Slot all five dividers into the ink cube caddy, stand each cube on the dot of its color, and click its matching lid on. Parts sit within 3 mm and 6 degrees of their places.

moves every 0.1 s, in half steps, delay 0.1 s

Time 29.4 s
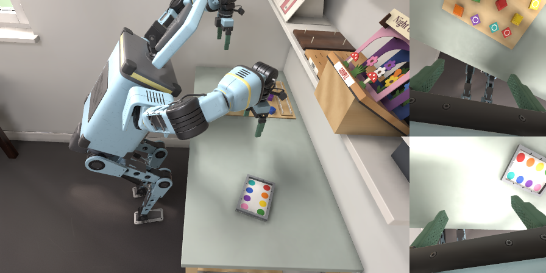C544 R552660433501600500524500403110e492613385 L529637556500600500524500403110e475611603

hold
R500494500 L500494500e514514503
R498478501e493472503 L497478499e532526504
R498462501e490452506 L498462501e524504501
R500454500e490448508 L498456501e505472496
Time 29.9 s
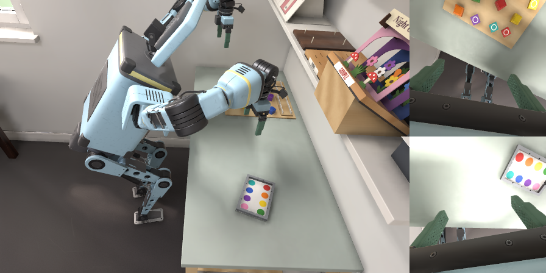C544 R552657433501600500524500403110e492611385 L528633555501600500524500403110e479613603

R499456498e494452507 L500458500e495460493
R500470500e497462503 L502470499e497466497
R503488501e499478503 L504486500
hold
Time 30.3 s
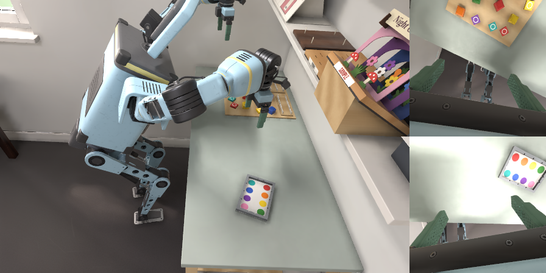C544 R552649433501600500524500403110e490600386 L528625555501600500524500403110e479606602

hold
hold
hold
L500500500
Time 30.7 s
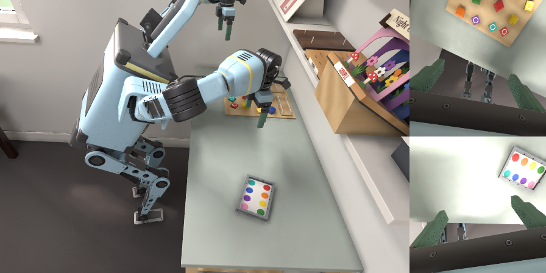C544 R552649433501600500524500403110e491600387 L529625556501600500524500403110e479606602

B500500497
B500500490
B500500482
B501500473
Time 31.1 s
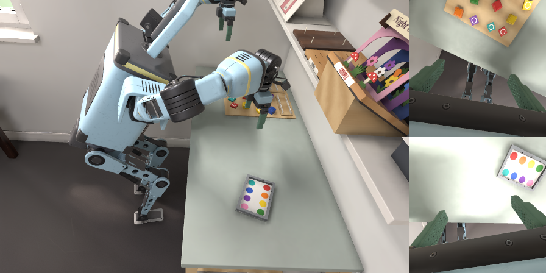C544 R551649431501600500522499402110e489600386 L530625553501600500522500402110e480606601

B501499465
R502500499 B501499458
B501499451
B501500444
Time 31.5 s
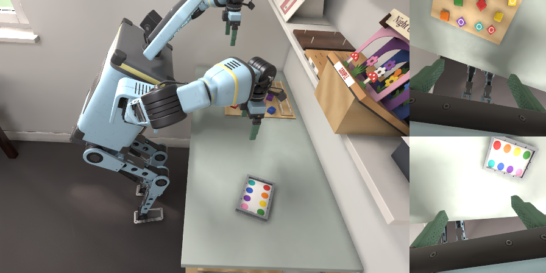C544 R543649415501600500511500401110e478600379 L536625540500600500511500401110e491606594

B501500439
B501499434
B501499430
B501499425
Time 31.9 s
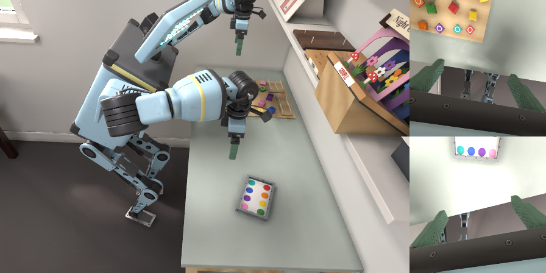C544 R526649393501600500492500400110e456600369 L543625516500600500492500400110e508606578

B501499421
B502499420
B502499419
B501499418
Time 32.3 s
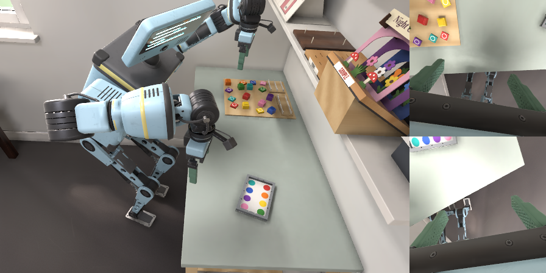C544 R499649369501600499468500405110e426600363 L545625485500600500468500405110e526606554

B501499418
B501499420
B502499422
B502499426
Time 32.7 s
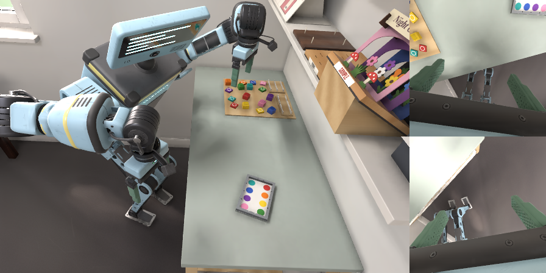C544 R465649353500600499446500416110e393600365 L538625453500600500446500416110e537606525

B501499430
B501499433
B501499438
B501499444
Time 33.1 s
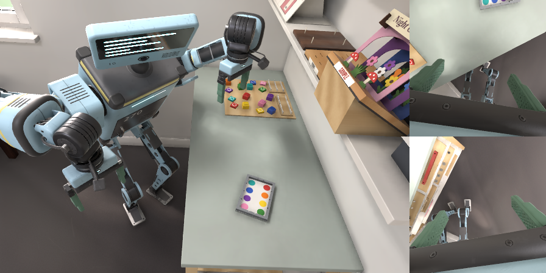C544 R434649345500600499429500430110e366600373 L527625428500600500429500430110e542606498

B501499452
B501500458
B501500466
B500500474
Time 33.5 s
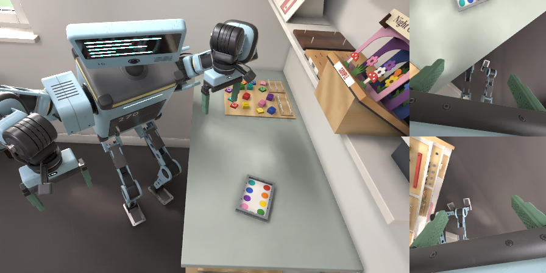C544 R413649344500600499420500440110e348600382 L517625413500600500420500440110e541606478

B500500482
B500500490
hold
hold
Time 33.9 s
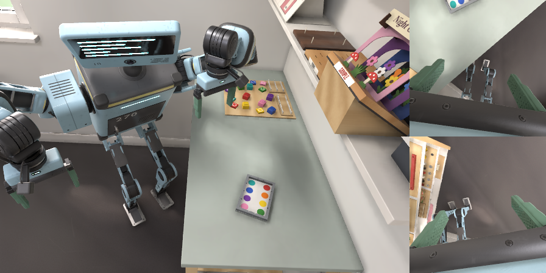C544 R406649344500600499417500444110e341600386 L513625408500600500417500444110e540606471

L512518514500492500460
L526536531500482500460
L541554548500472500460
L550562558500466500460
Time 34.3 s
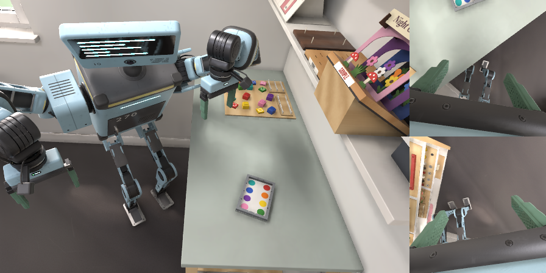C544 R406649344500600499417500444110e341600386 L517631413500600499423500437089e544608475

L553562560500464500460e552534574
L553558560500462500460e545532577
L551554561500462500471e538534577
L551552561501464502500e532534578
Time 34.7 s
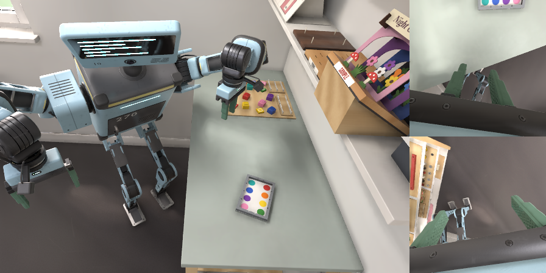C544 R406649344500600499417500444110e341599386 L528645427501600499444500417032e555616490

L553546560501464502500
L554542562500464500500
L554542562502462499500
L554542562502462499500
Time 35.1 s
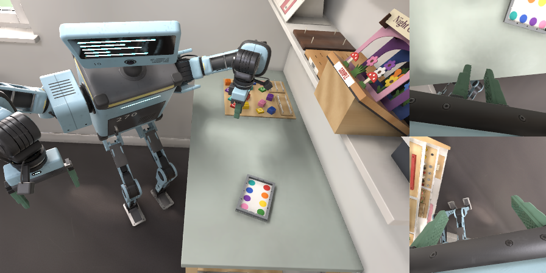C544 R406649344500600499417500444110e341600386 L539655441500600499469499405024e561624507

L552538563500464500500
L552534563500464500500
L552534563500462500500
L551534561502462499500
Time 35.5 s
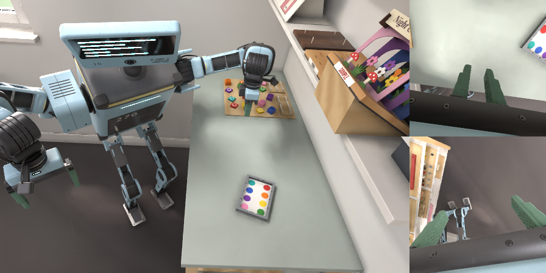C544 R406649344500600499417500444110e341600386 L551663455500600499497499400024e563633524

L553530560502464499500
L553528560500464500500
L552528563500462500500
L552528563500462500500
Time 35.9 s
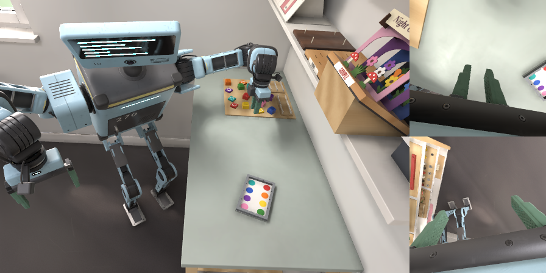C544 R406649344500600499417500444110e341600386 L562670468500600499525499403024e561641538

L552526563500464500500
L552526563500464500500
L552524563502462499500
L551524561502462499500
